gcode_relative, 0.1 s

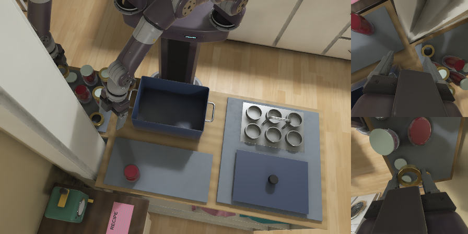R 357 -416 121, 0 -1 -100, 100 -5 1, 59. L 519 -162 146, 31 -21 -93, -56 -83 0, 81. Base. Camera 869 96 1080, -39 -3 -92, -18 98 4

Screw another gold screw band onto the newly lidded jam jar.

T1 G91 G1 X-9.3 Y19.1 Z3.5 A0.0 B0.1 C11.3 S50.2
T2 G91 G1 X21.4 Y15.3 Z-3.4 A-0.2 B-0.5 C1.9 S84.2
